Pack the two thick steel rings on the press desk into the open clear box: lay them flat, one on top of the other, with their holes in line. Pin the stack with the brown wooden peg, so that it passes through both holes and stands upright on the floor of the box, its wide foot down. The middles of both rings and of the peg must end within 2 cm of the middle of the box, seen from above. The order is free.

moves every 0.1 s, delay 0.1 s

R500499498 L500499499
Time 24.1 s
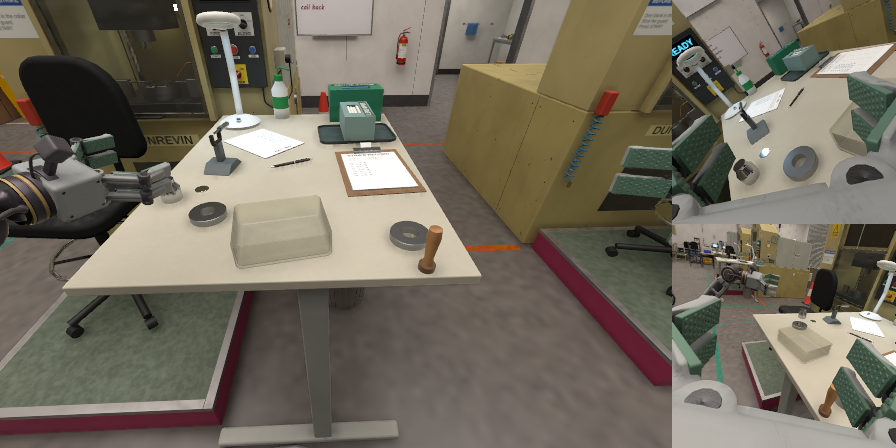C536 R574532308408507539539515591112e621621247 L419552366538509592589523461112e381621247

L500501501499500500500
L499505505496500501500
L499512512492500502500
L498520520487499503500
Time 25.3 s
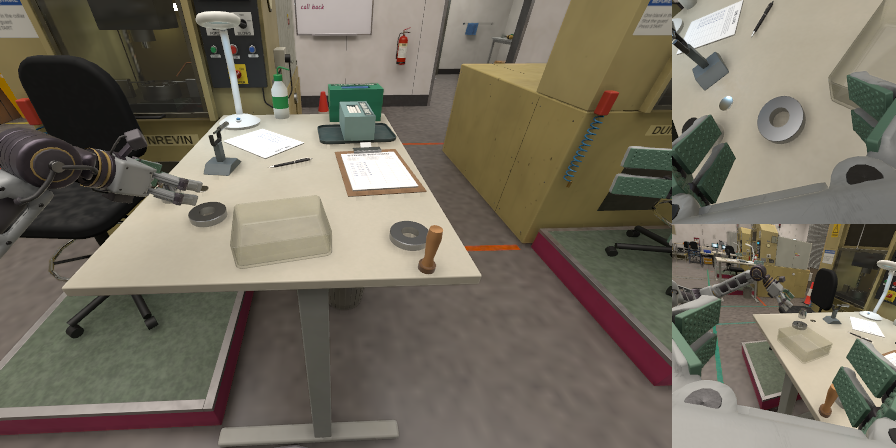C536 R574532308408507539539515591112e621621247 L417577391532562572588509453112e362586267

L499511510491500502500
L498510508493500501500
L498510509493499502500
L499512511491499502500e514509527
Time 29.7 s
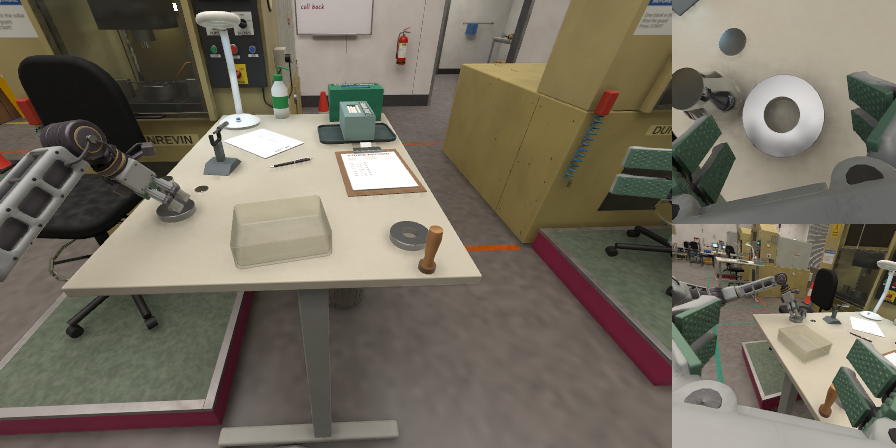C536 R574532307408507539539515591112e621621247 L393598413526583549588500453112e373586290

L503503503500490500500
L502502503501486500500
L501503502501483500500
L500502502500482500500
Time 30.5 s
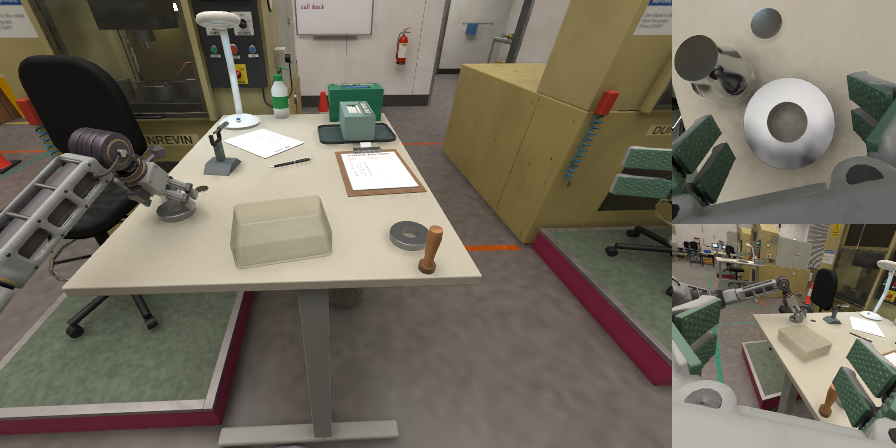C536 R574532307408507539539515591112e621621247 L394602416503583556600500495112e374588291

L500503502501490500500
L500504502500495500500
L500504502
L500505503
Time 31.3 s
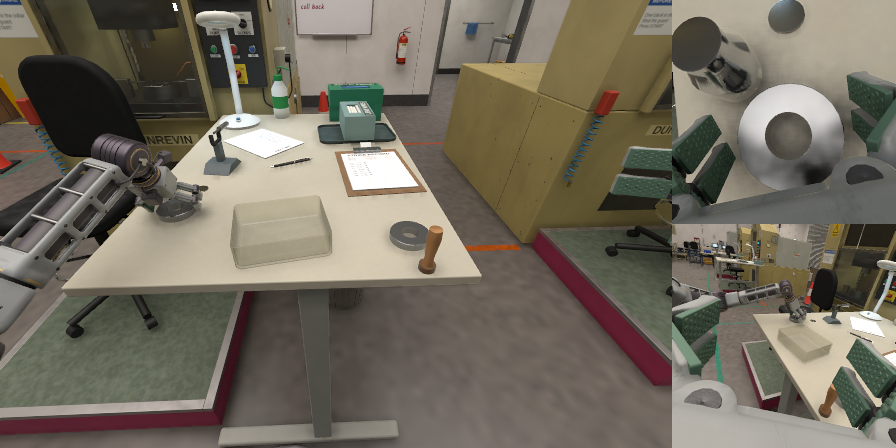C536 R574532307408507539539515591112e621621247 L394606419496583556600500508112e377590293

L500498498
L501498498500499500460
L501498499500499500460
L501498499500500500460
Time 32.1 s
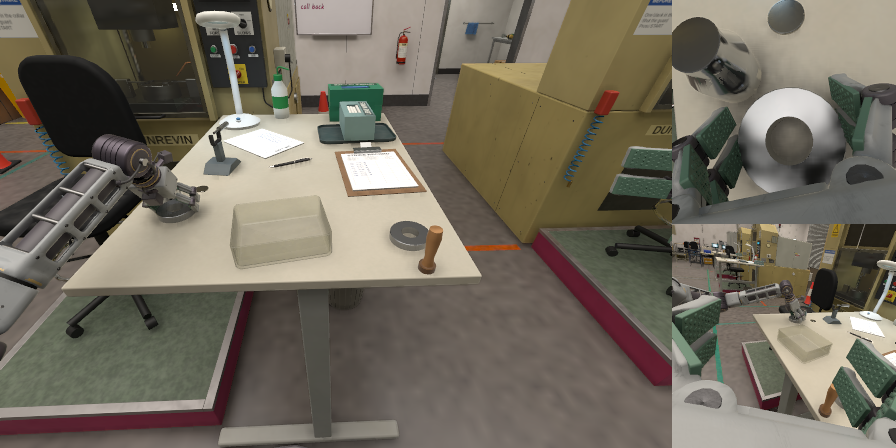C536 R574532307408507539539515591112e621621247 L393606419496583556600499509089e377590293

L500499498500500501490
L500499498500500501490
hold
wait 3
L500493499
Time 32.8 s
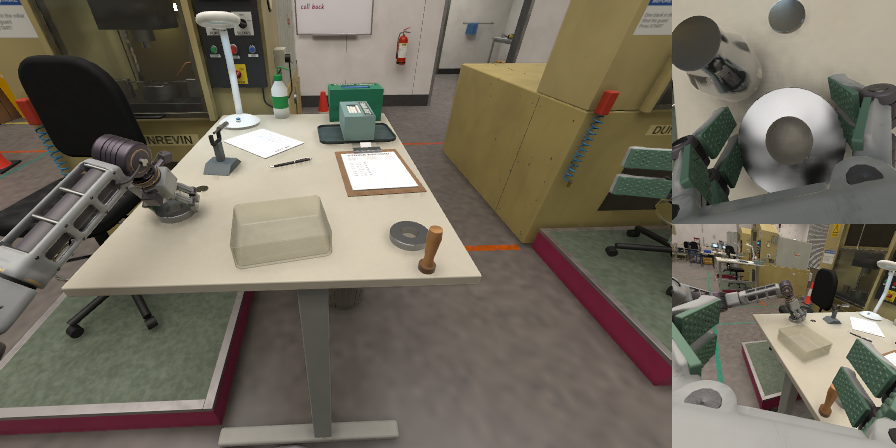C536 R574532307408507539539515591112e621621247 L393606419496583556600499508089e377590293

L501484499
L503468498
L508455495
L521451489501501500500
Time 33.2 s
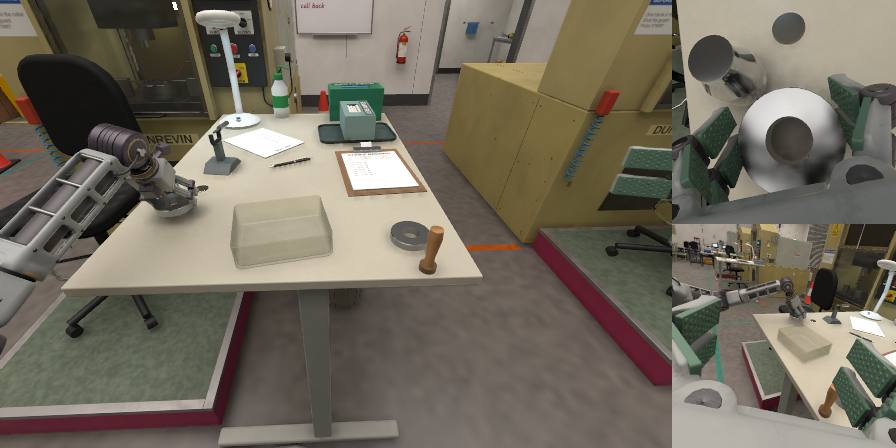C536 R574532307408507539539515591112e621621246 L395597419495583555600500508088e377586295

L536456485500503500500e510496513
L547470482500504500500
L553482481500505500500
L555491480500506500500
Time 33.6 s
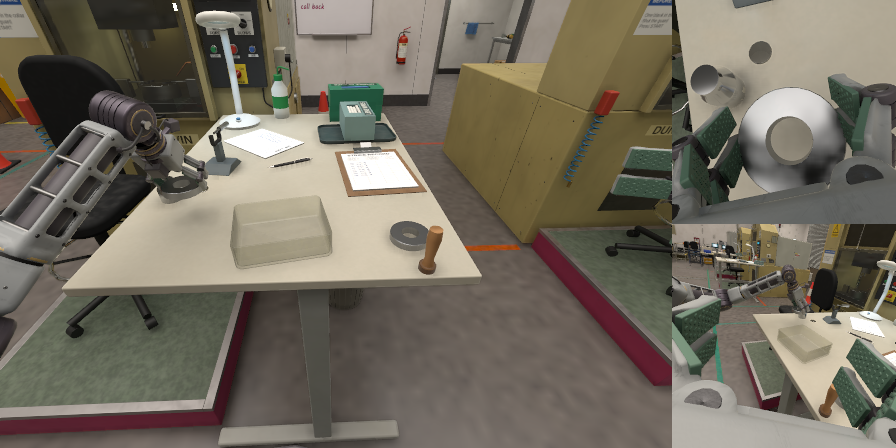C536 R574532307408507539539515591112e621621246 L412585412498583556600501503088e380586298

L555493479500507499500
L555494478500508499500
L556494478500508500500e517509512
L556493478500507500500e520510514
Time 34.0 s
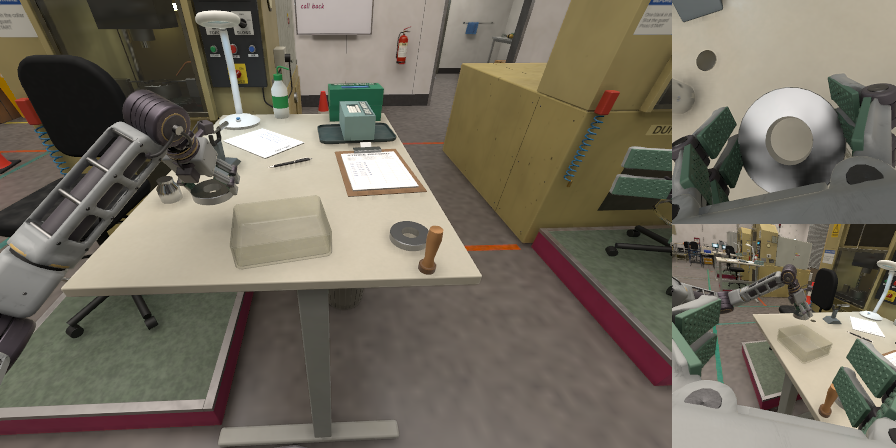C536 R574532307408507539539515591112e621621246 L435583404504583556600501493088e384589301

L555495479499507500500
L555496479500506499500
L553499479500506499500
L549508480500505500500
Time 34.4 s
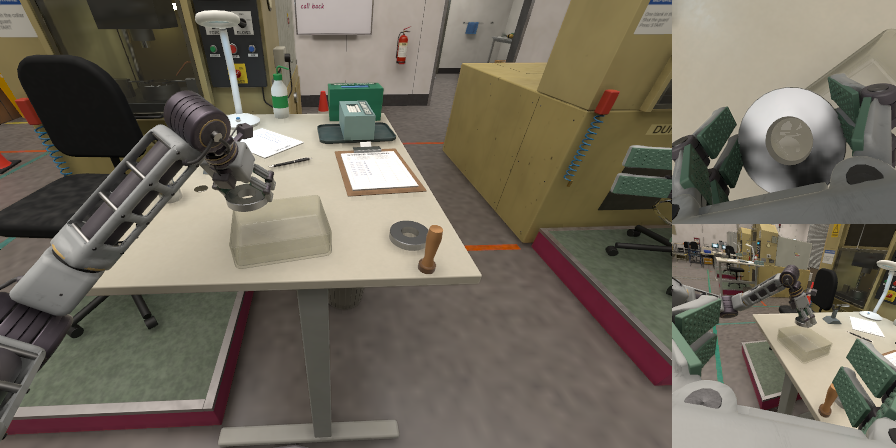C536 R574532307408507539539515591112e621621247 L459583396509583556599500483088e392592307

L541518483500503500500
L527527488
L512530493499501499500e504516493
L503523497
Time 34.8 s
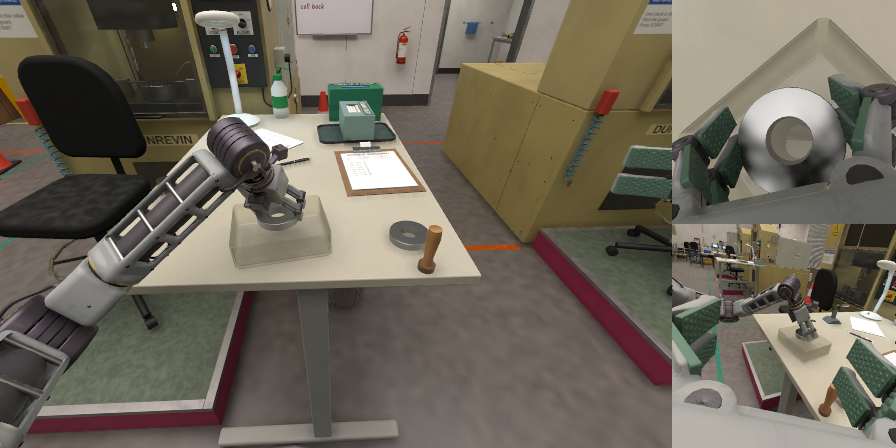C536 R574532307408507539539515591112e620621247 L471594391511583555598500481088e395597306

L500514498500501500500
L499503498
hold
hold
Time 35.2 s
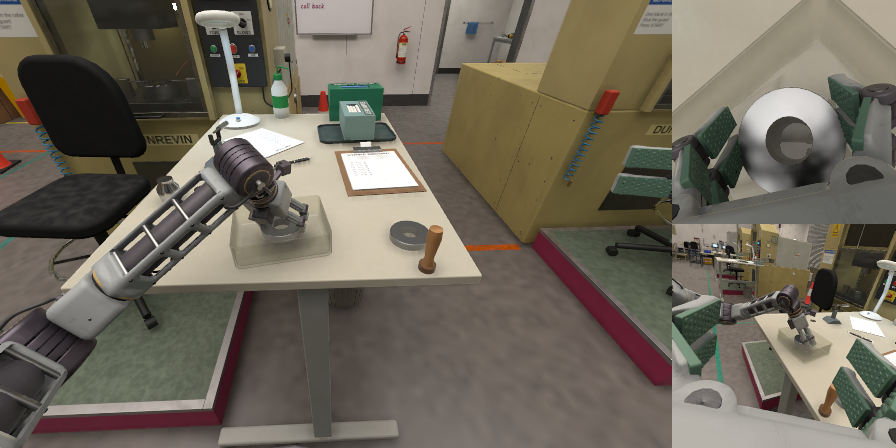C536 R574532307408507539539515591112e621621247 L472599391511583555598500480088e395599304

hold
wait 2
L498497498
L497497498
L498496498
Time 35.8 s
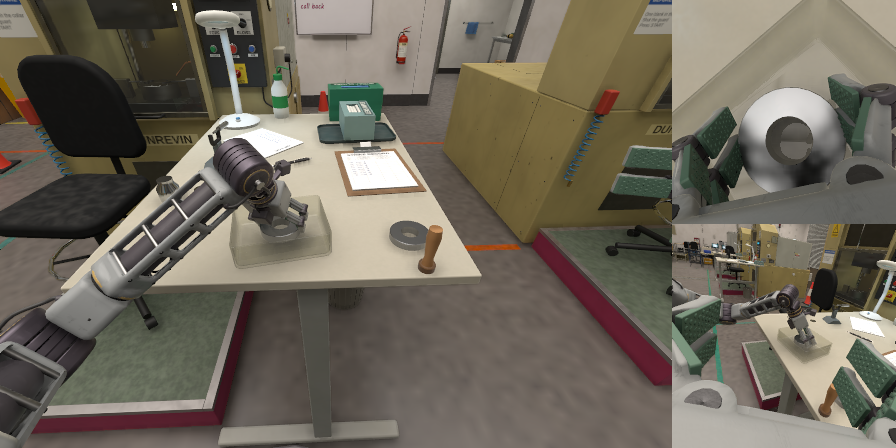C536 R574532307408507539539515591112e621621247 L471599391511583555598500480088e395599304

hold
hold
hold
L500501498
L500506498
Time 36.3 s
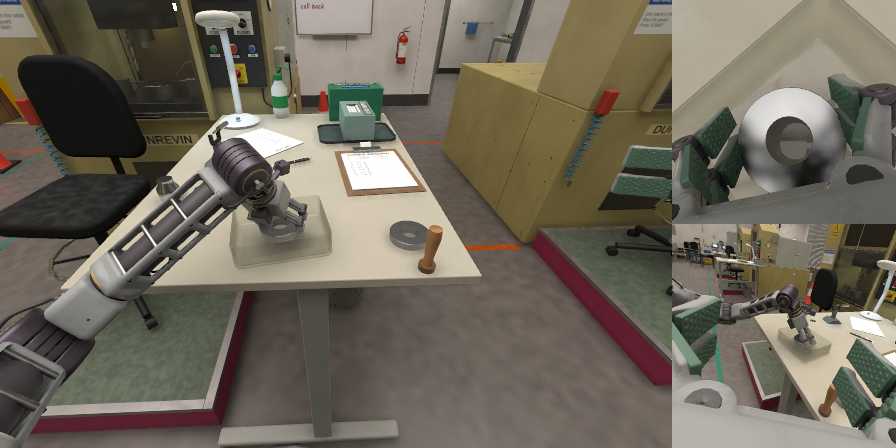C536 R574532307408507539539515591112e621621247 L471600391511583555598500480088e395599304

L500510498
L500509498
L499507498
L499503498
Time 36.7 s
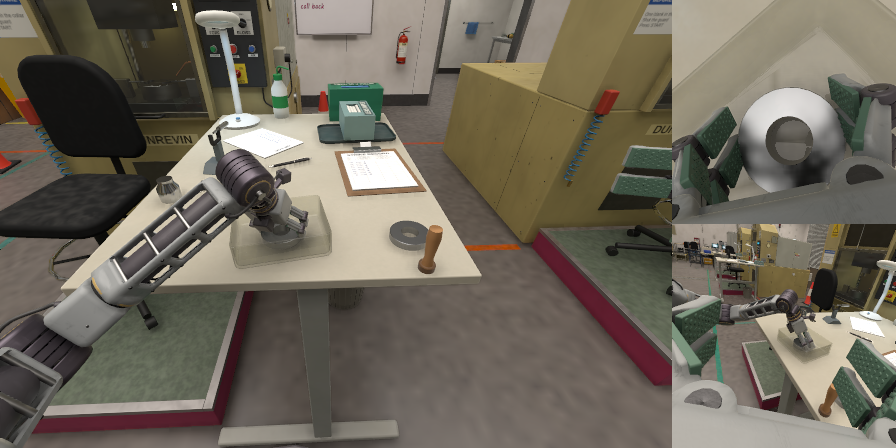C536 R574532307408507539539515591112e621621247 L471605391511583555598500480088e394601302

L500500498
hold
hold
L500497499500500500500
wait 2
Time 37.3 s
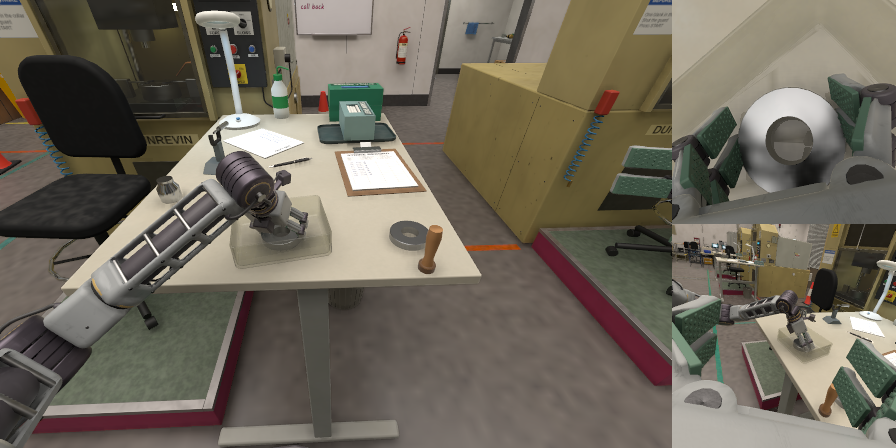C536 R574532307408507539539515591112e621621247 L471605391512583555598499480088e394601302

L499497498
L500496498500500500500
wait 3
L499496498500500500523
L499498499
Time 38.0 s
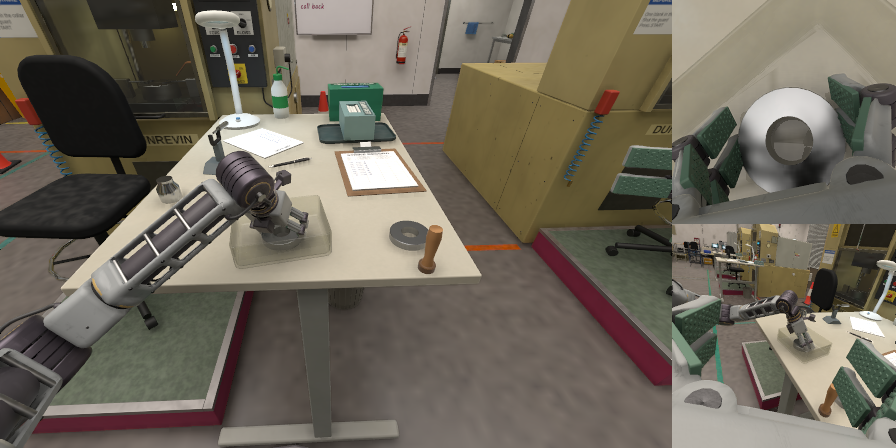C536 R574532307408507539539515591112e621621247 L471605391512583555598499480088e394601302

hold
hold
hold
L500497499
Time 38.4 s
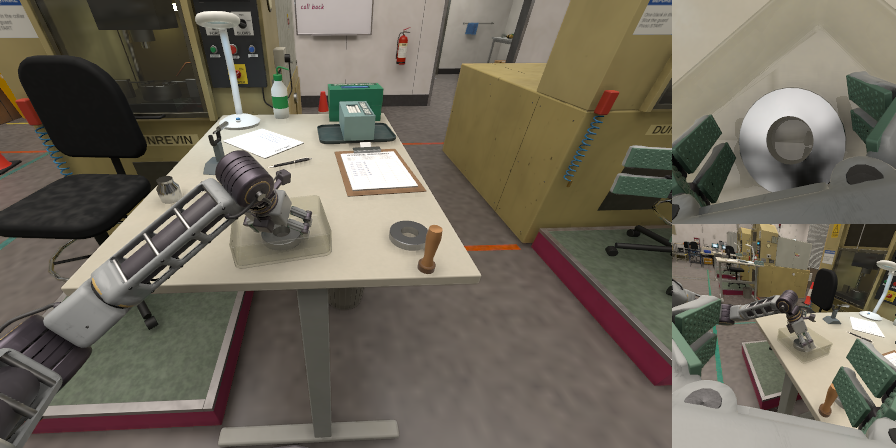C536 R574532307408507539539515591112e621621247 L471605391512583555598499480112e394601303

L500493499
L500484498
L501474498500500501500
L505469499500501501500
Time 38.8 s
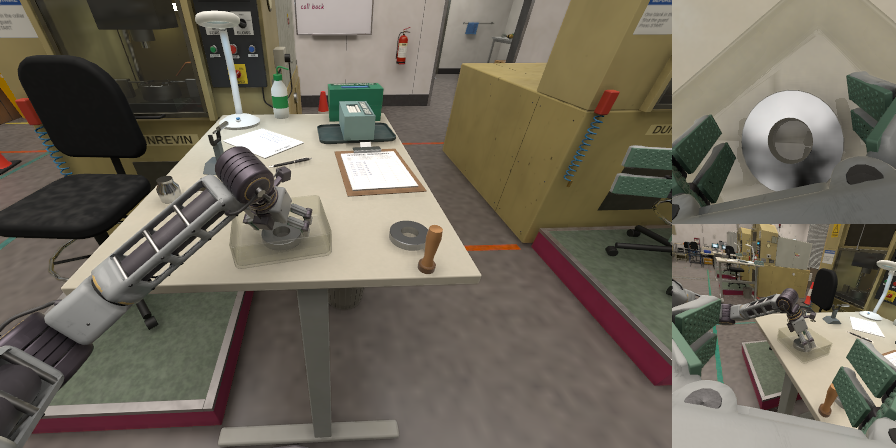C536 R574532307408507539539515591112e621621247 L471601391512583555598500480112e395599305

L510471499500503500500
L516476499500507500500
L521481499500512500500
L525485499500516500500
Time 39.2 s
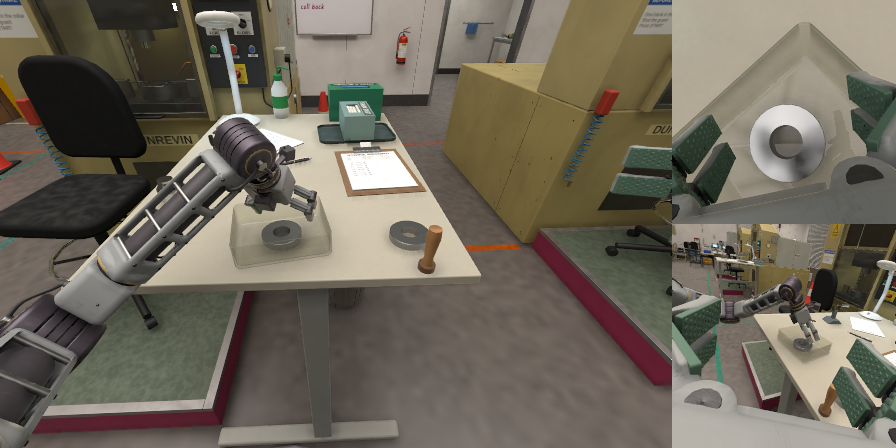C536 R574532307408507539539515591112e621621247 L478589391517583553595500470112e400595310

L527489498500518499500
L527493498500518499500
L528496498501518500500
L528498498501519500500
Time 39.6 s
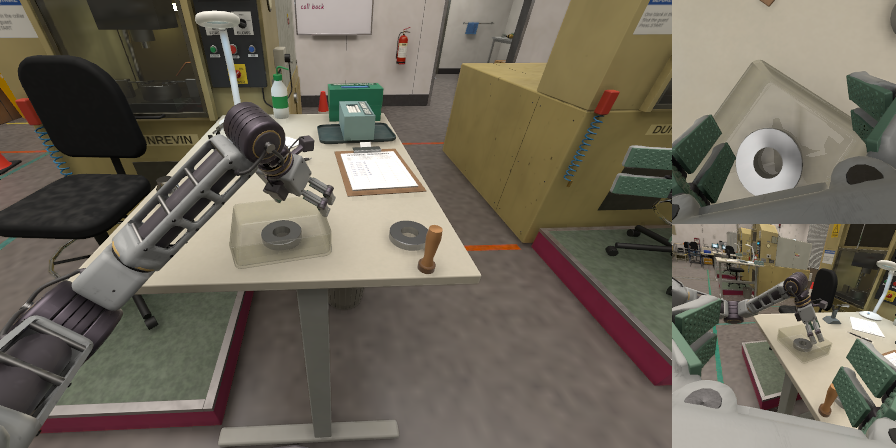C536 R574532307408507539539515591112e621621247 L489586391529583548586500449112e405593314

L528498498500519499500e518501508
L528498498500518499500
L529499498500518500500
L528498498500519500500
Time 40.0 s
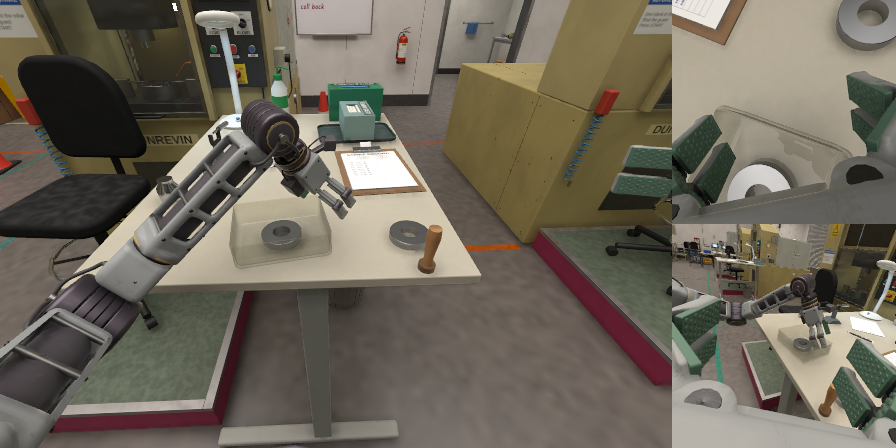C536 R574532307408507539539515591112e621620247 L501586391541583538568500427112e412593317

L528498498500519499500
L527499498500518499500
L528498498500518500500
L527498498500518500500
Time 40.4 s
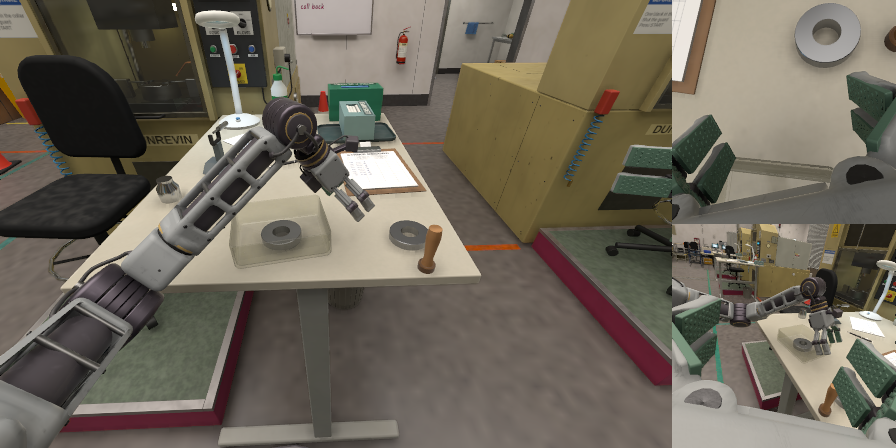C536 R574531307408507539539515591112e621620247 L515586390550583523542500409112e420590321

L527498497500518499500
L527500497500518499500
L527500498500518500500
L526502498500518500500
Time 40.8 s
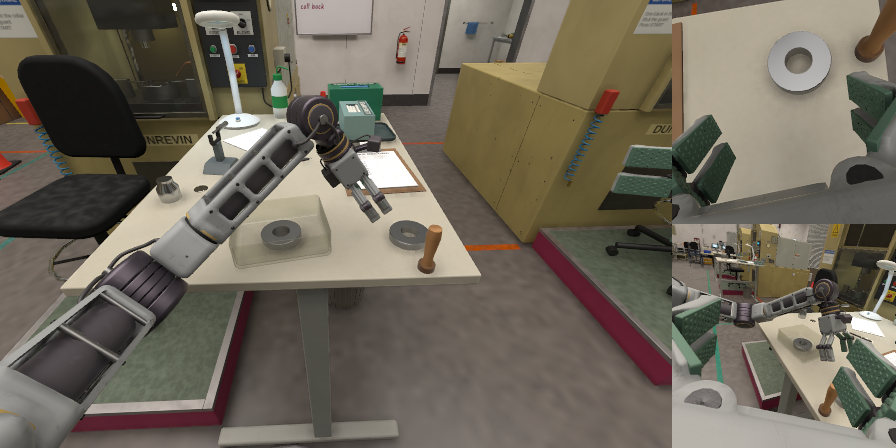C536 R574532307408507539539515591112e620620247 L526586390555583510519500402112e431586325

L526504497501518499500e530492505
L525508497501517499500e530494503
L524510497500516500500
L520515497500512500500
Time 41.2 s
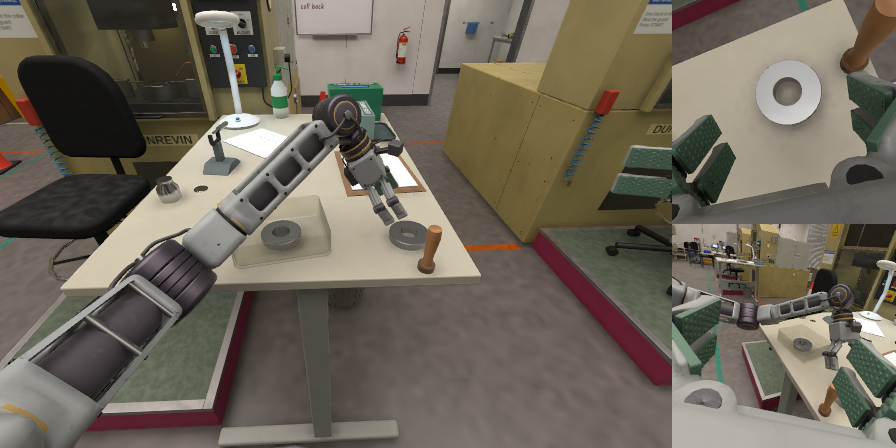C536 R574532307408507539539515591112e620621247 L539590389555583494489500401112e443583326

L516518497501507500500
L510518497500503500500
L505512498
L502506498
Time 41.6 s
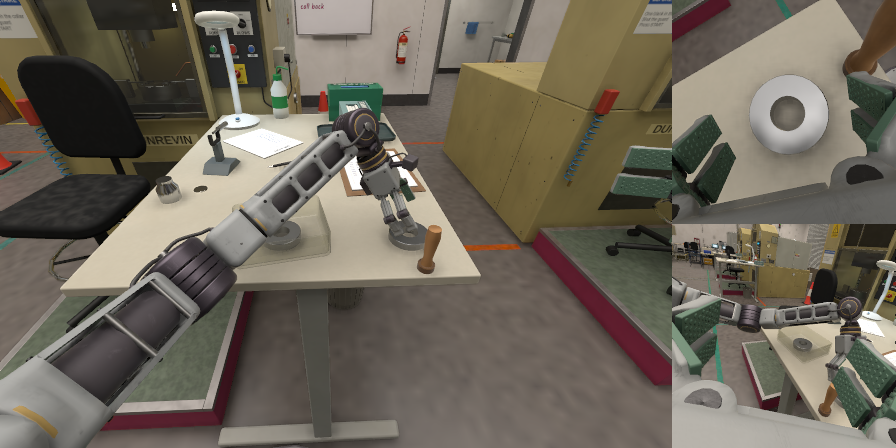C536 R574532307408507539539515591112e620621247 L544597389555583490482499402112e447584326

L500502498
hold
hold
hold
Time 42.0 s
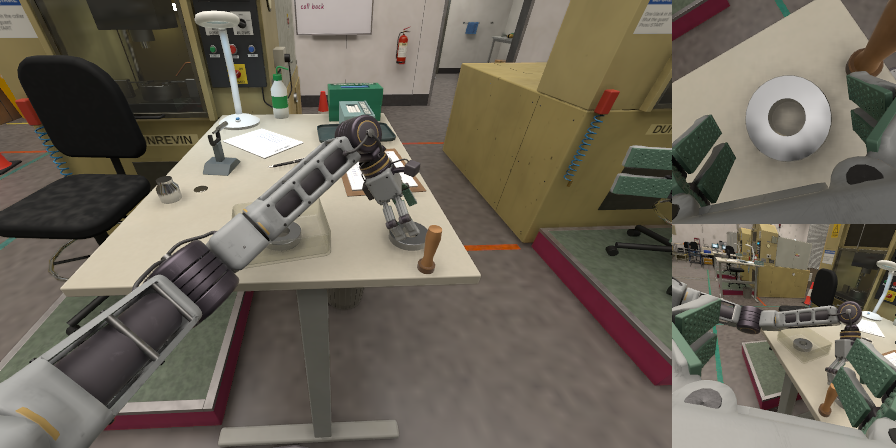C536 R574532307408507539539515591112e620621247 L545598388555583490483500402112e447584325

hold
hold
L498498499
hold
L498498499
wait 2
L501503498
L505508498
L508513497
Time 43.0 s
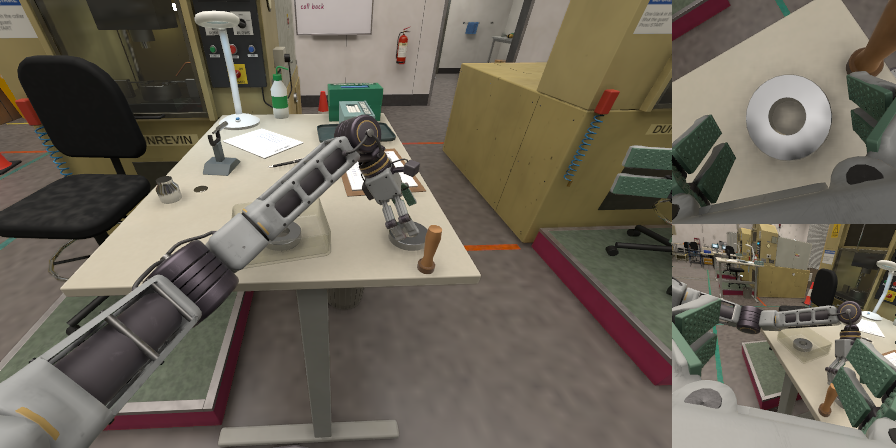C536 R574532307408507539539515591112e620621247 L546600388555583490483500402112e448585325

L510514497
L507512497
L504506498
L501502498
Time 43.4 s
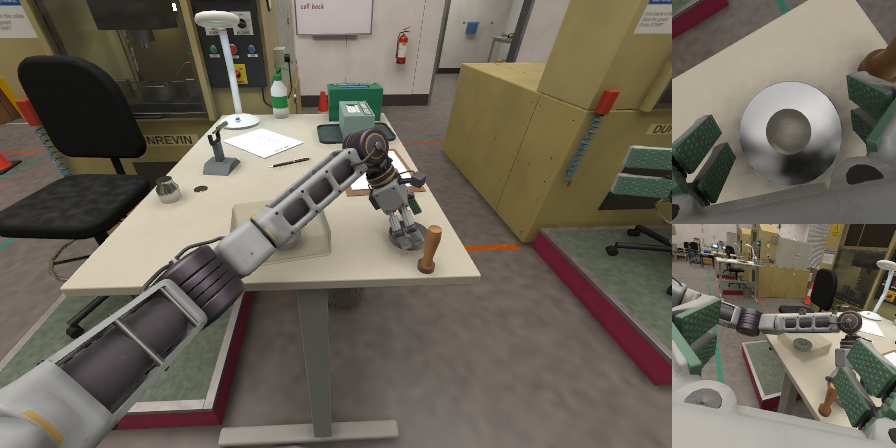C536 R574532307408507539539515591112e620621247 L549606388555583490483499402112e449587324

hold
hold
L498498499500500499460
L499498499500500499460
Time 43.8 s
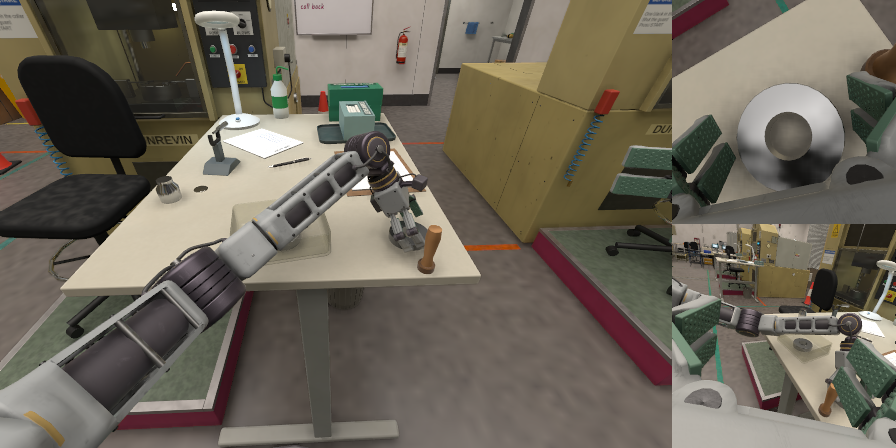C536 R574532307408507539539515591112e620621247 L550606388555583490483500402112e450587324

L499498499501500500460
L499498499501500500460
L498498499500500500460
L498498499500500500490
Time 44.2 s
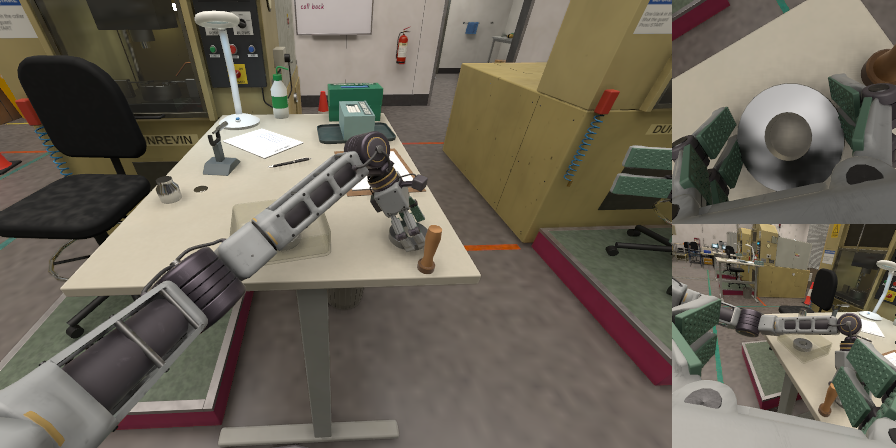C536 R574532307408507539539515591112e620621247 L550606388555583490483500402089e449587324

L499498499500500500490
L499498499500500500490
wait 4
L498492498
L498485498
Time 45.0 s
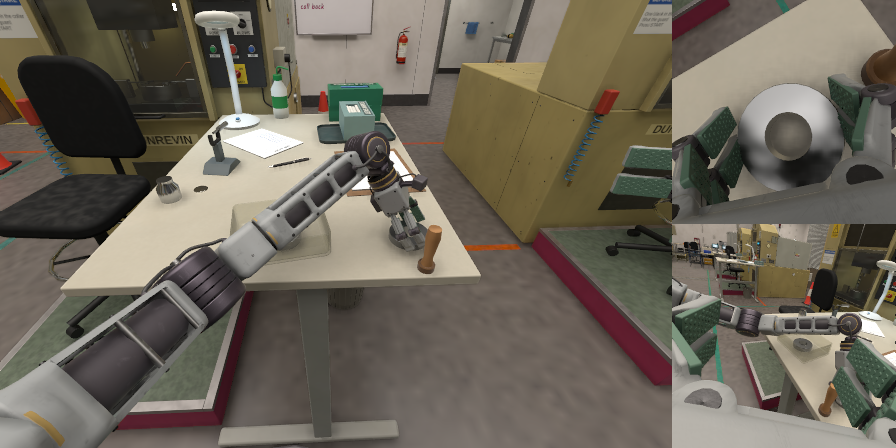C536 R574532307408507539539515591112e620621247 L550606388555583490483500402088e449587324

L494473499500499500500
L488466499500497500500e498491503
L479466499501492499500
L473472499500487500500
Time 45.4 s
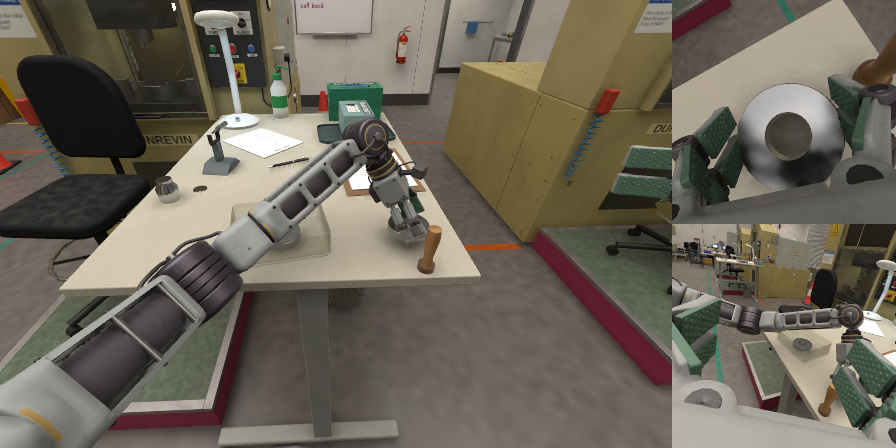C536 R573532307408507539539515591112e620621246 L547596387555583492486500401088e446585325

L468478500500484500500
L466483501500482500500
L465486501500481500500
L466487500500481500500
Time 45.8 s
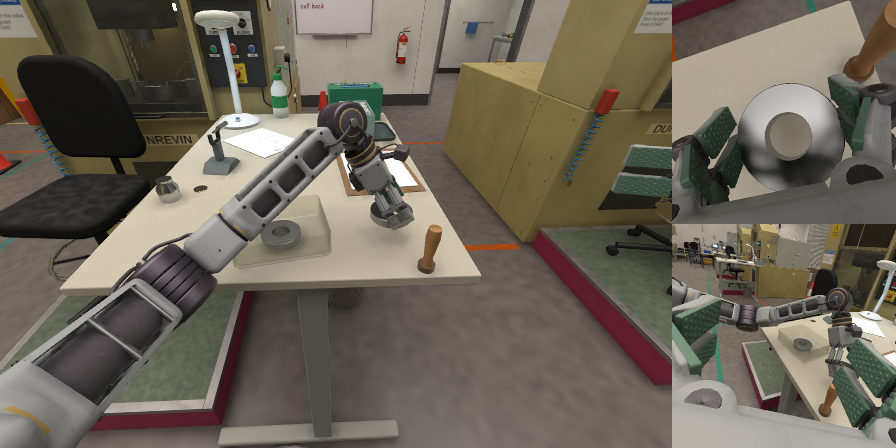C536 R574531307408507539539515591112e620620247 L532588388555583508515500401088e433587324

L464488500500481500500
L464489500500482500500e477506493
L464489500500482500500
L465488500500481500500
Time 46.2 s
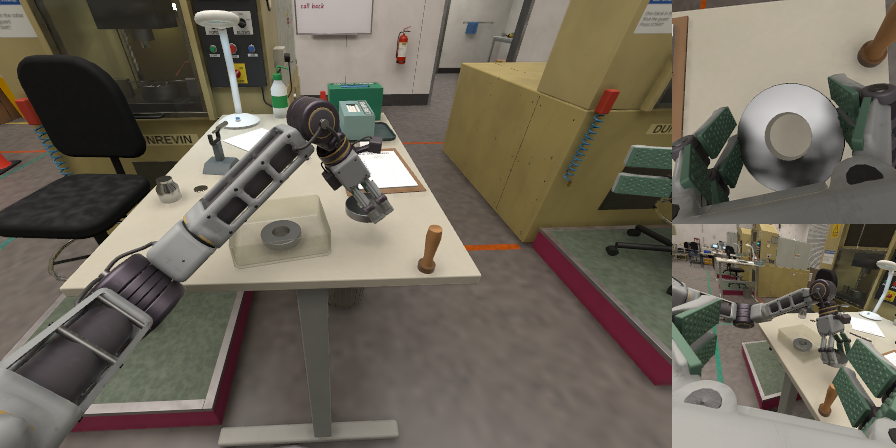C536 R574532307408507539539515591112e620621246 L519585388552583522539500408088e421590321

L465489500500481500500
L464489500500481500500
L464489500500481501500
L465489499500481501500
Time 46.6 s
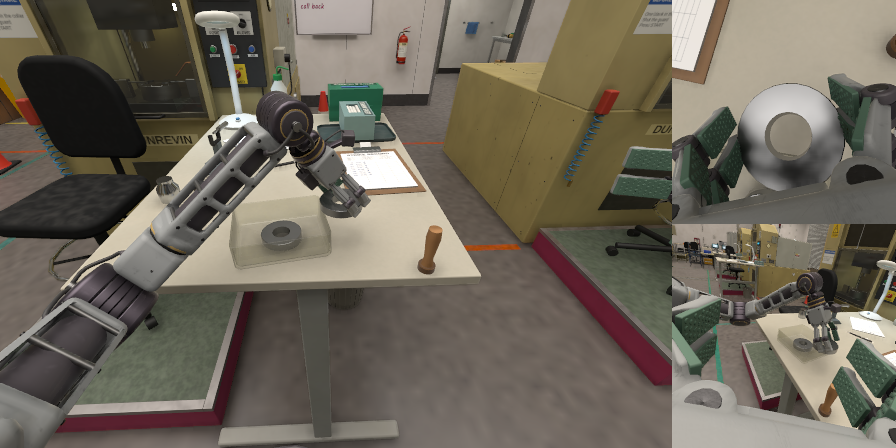C536 R574532307408507539539515591112e620621246 L504582389544583536564500423088e411591318

L465488499500481500500
L464488500500481500500e487500495
L464490500499482500500
L464493500499481500500
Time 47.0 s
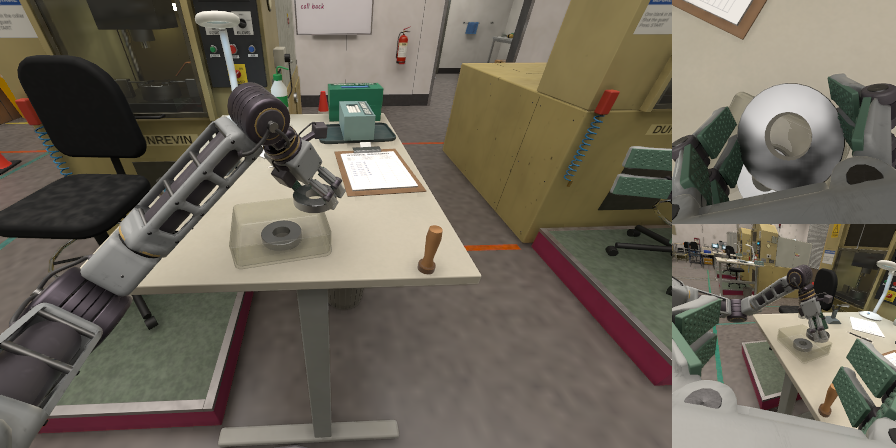C536 R574532307408507539539515591112e621621247 L488578390530583547585500447088e404590315

L465498499500481500500
L466504499500481501500
L471513499500483501500
L479522499500486500500
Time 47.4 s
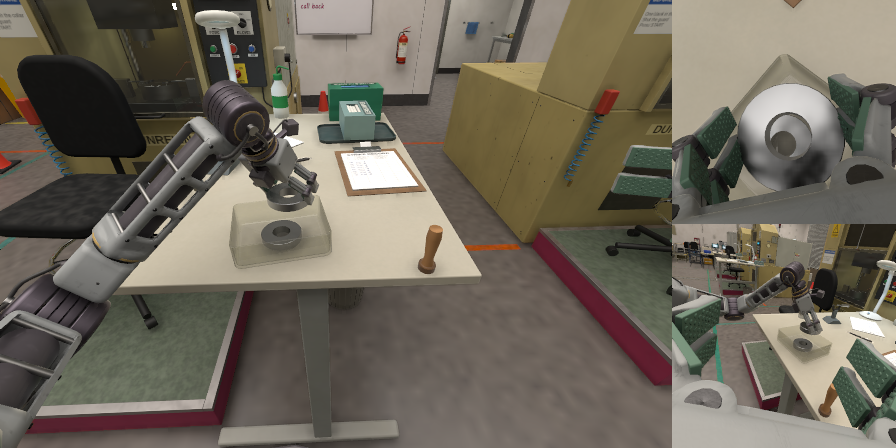C536 R574532307408507539539515591112e621621247 L475579390517583553595500469088e397591311

L488527498500491500500
L495528498
L498520498
L499512498500500500500
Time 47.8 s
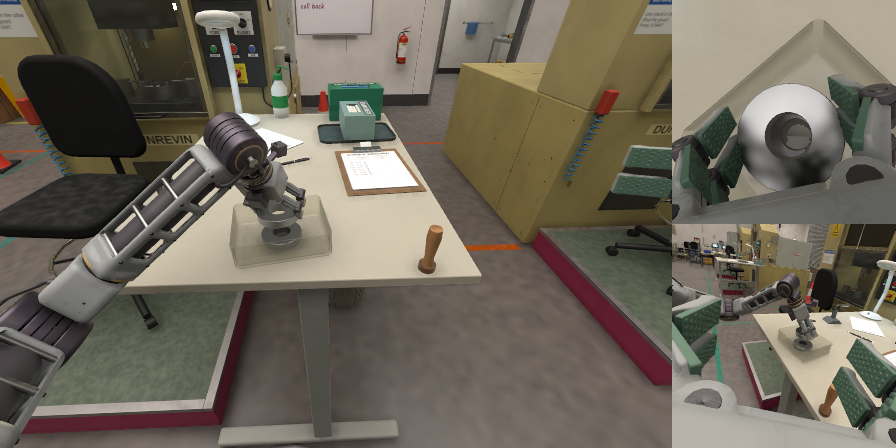C536 R574532307408507539539515591112e621621247 L471592390511583555598500480088e394595306

L500503497
hold
L500496498
hold
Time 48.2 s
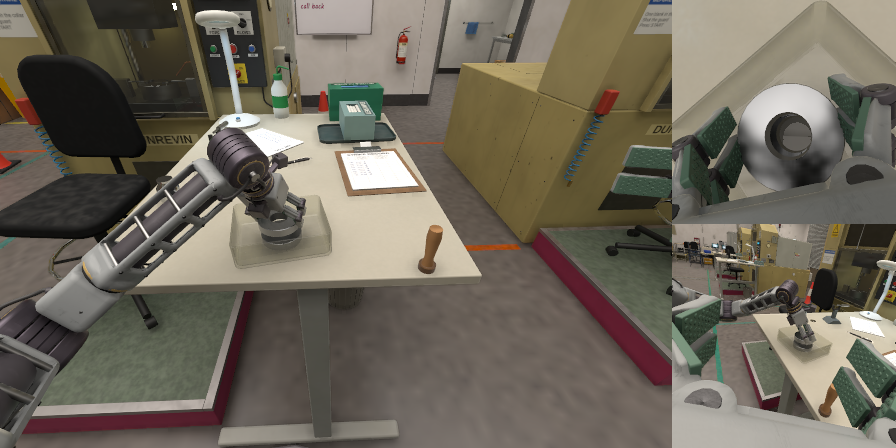C536 R574532307408507539539515591112e621621247 L471595390511583555598500480088e393596305

hold
hold
L500496498
hold
hold
L500496498
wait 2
L500501498
L500505498
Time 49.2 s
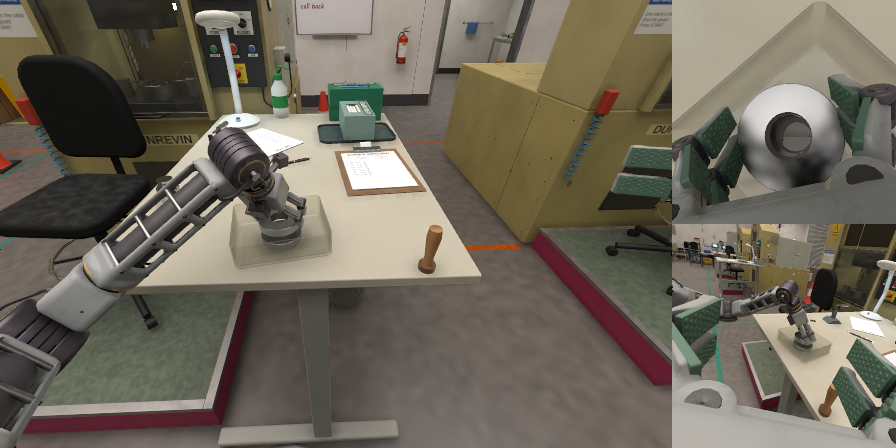C536 R574532307408507539539515591112e621621247 L471595390511583555598500480088e393596305

L500508498e503507498
L500508498
L501507498
L500502498
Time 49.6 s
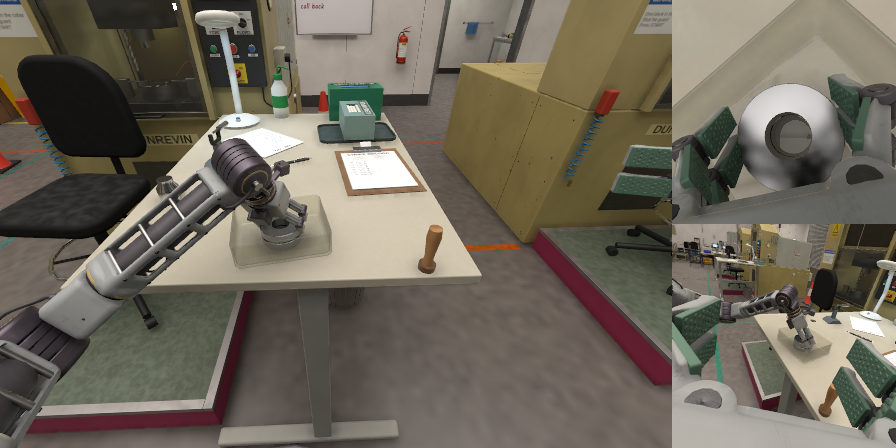C536 R574531307408507539539515591112e621620247 L471600390511583555598500480088e393598304

L500500498
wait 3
L500497499500500500500
hold
hold
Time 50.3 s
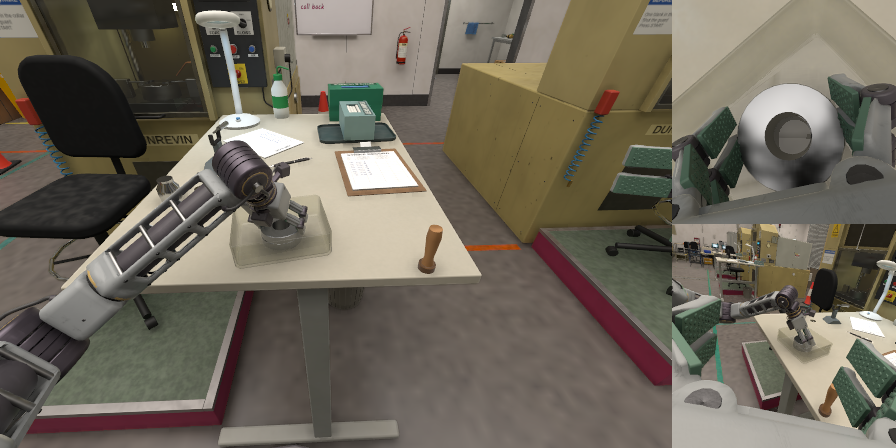C536 R574531307408507539539515591112e621620247 L471600390512583555598499480088e393598304

L499497498
hold
hold
L500496498
hold
hold
L500498499500500500524
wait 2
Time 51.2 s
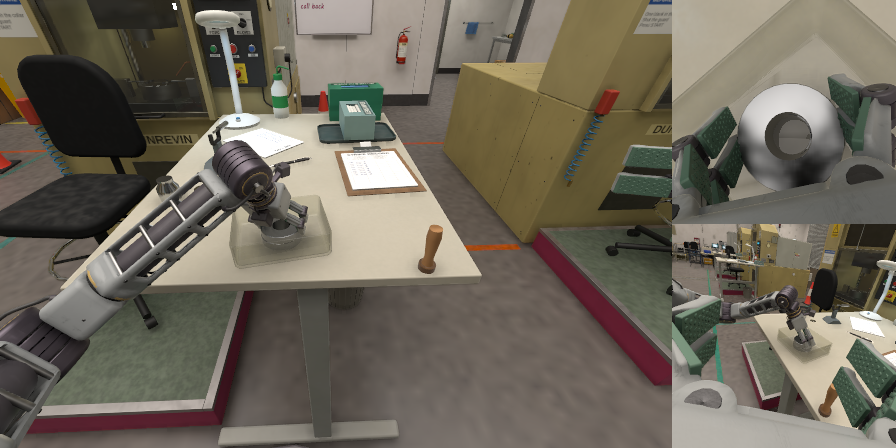C536 R574531307408507539539515591112e621620247 L471600390512583555598499480092e393598304

hold
L499500499
hold
L499497499
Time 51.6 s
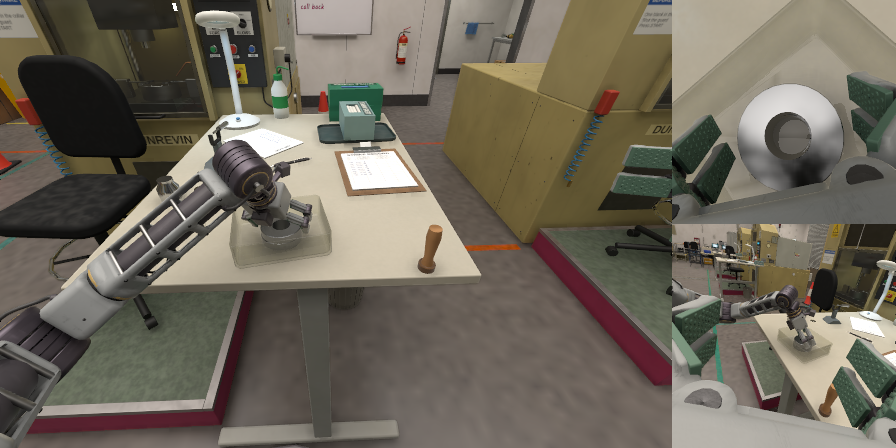C536 R574532307408507539539515591112e621620247 L471600390512583555598499480112e393598304

L499492499
L502482497
L506470495
L516465490501501500500
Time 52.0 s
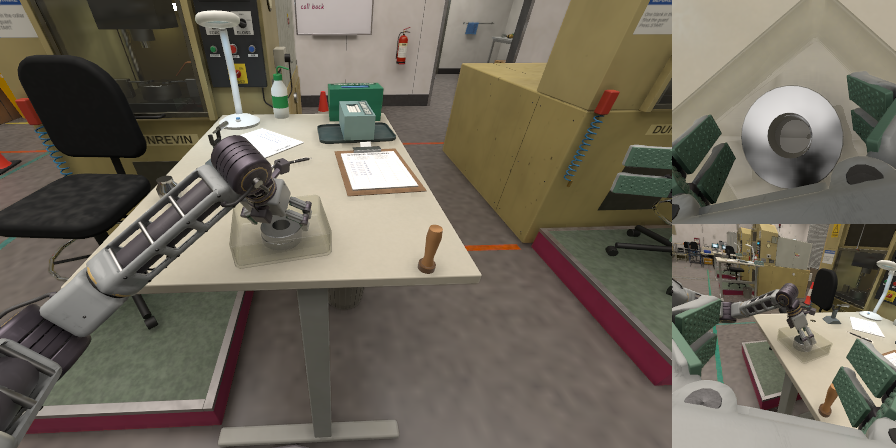C536 R574531307408507539539515591112e621620247 L472595390512583555598499480112e395596307

L530469483502503500500e517487518
L542478477502506499500e516487517
L546487475504509498500e515494512
L548494474505512497500
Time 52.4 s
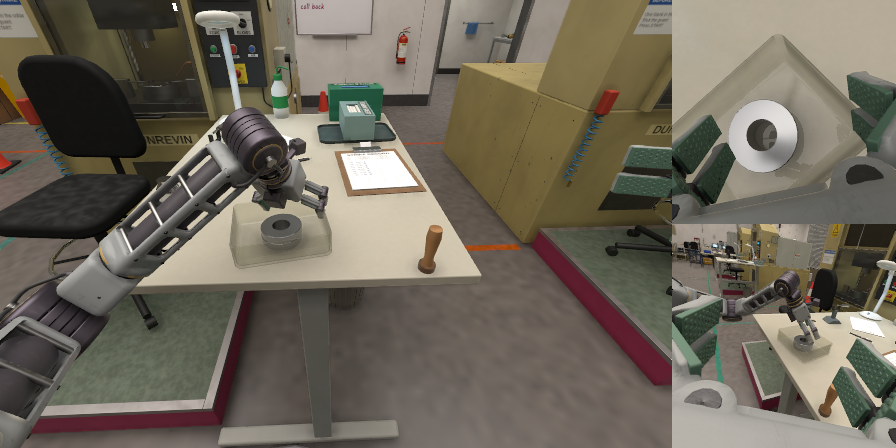C536 R574532307408507539539515591112e621621247 L486584383516581556596499474112e401592313

L548495473506515496500
L549496472507517496500
L549496473507518495500
L548496474507517495500
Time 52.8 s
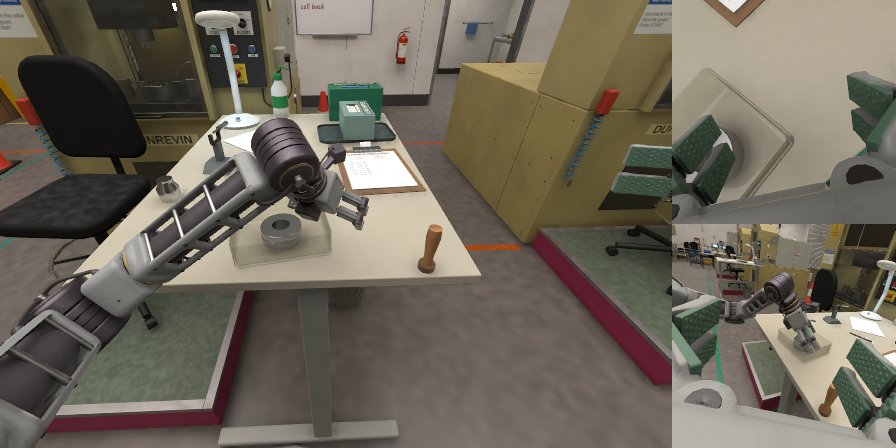C536 R574531307408507539539515591112e621620247 L507582371532575558588498453112e408594315

L549496473507517495500
L548496474506515496500
L549497474506513497500
L546500478504510497500
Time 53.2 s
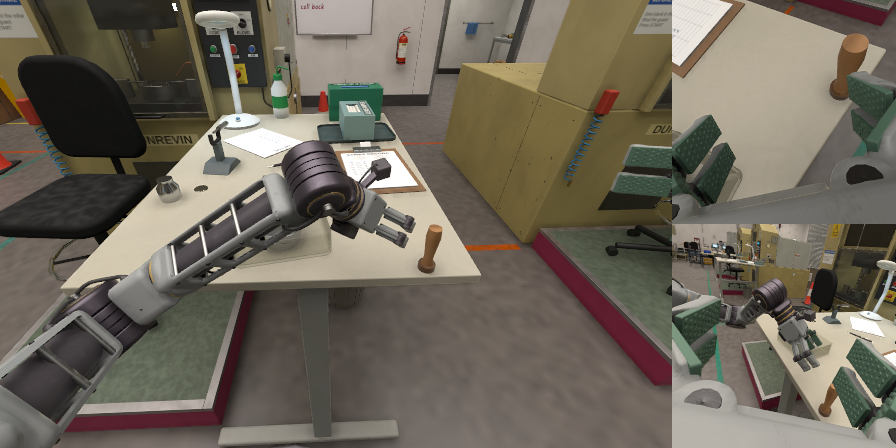C536 R574531307408507539539515591112e621620247 L529581360550567555575499434112e418597317

L539503485502506498500e528507503
L527505494501503499500
L516506501
L505505503
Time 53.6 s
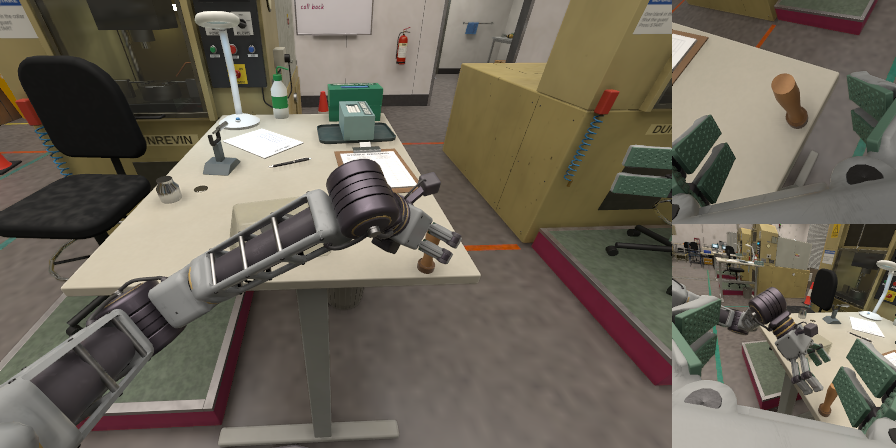C536 R574532307408507539539515591112e620621247 L544584356555564553569500428112e427599319

L500501501
hold
hold
hold
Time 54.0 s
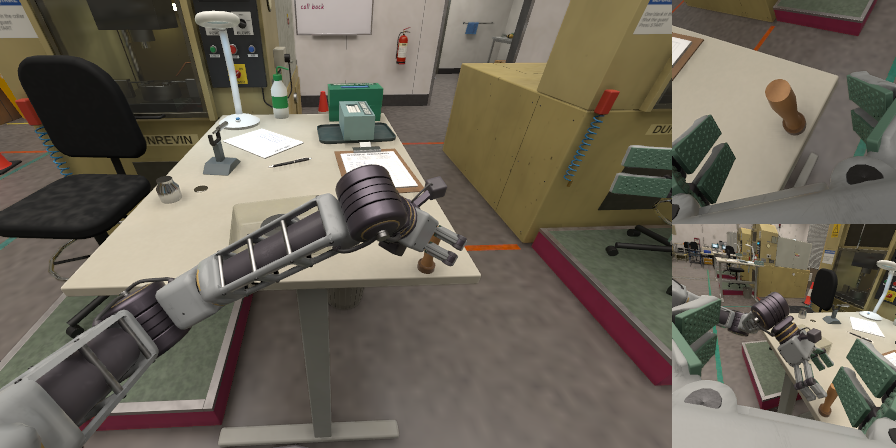C536 R574532307408507539539515591112e620621247 L545585357555564553569500428112e427599318

L502503502500500500460
L506507506500500500460
L510511510500500500460
L511512512501500500462
